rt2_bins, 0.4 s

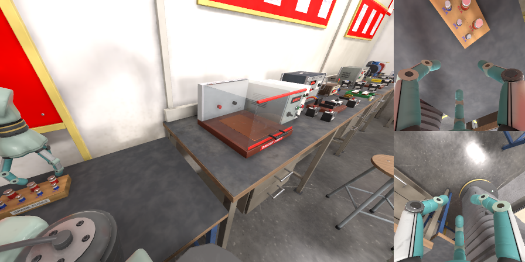R 421 -206 959, 0 -1 -100, -100 3 0, 50, tips 0 -33 146, 29 16 147, -28 17 147. L 17 655 971, 0 1 -100, 44 90 1, 80, tips 0 48 147, 42 -24 147, -42 -24 147. Base. Head 40 30. Camera 91 59 1312, 66 56 -50, 64 -77 0

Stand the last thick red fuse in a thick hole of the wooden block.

0 128 128 128 128 128 128 166 128 128 128 128 128 128 128 128 128 139 108 130 128 128 125 111 128 128 128 128 128 128 128 128 128 128 128 128 128 128
